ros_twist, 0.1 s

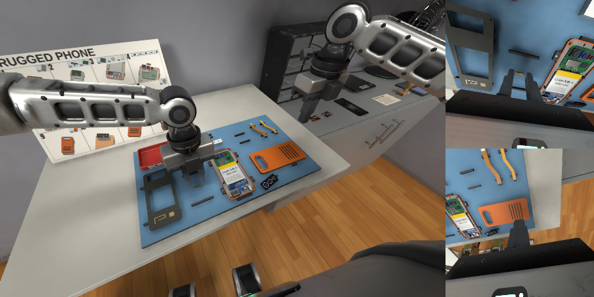R 408 -329 140, 0 0 -100, 16 -99 0, 0. L 358 -9 38, -12 -2 -99, 16 -99 0, 25. Base. Head -15 47. Camera 117 -20 409, 65 -17 -74, -26 -97 0

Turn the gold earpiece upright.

right_twist: {linear: {x: 0.000, y: 0.000, z: 0.000}, angular: {x: 0.00, y: 0.00, z: 0.00}}
right_gripper: {position: 0.000}
left_twist: {linear: {x: 0.000, y: -0.001, z: 0.010}, angular: {x: 0.00, y: 0.00, z: 0.00}}
left_gripper: {position: 0.025}
cmd_vel: {linear: {x: 0.000, y: 0.000}, angular: {z: 0.00}}
head: {pan: 0.00, tilt: 0.00}
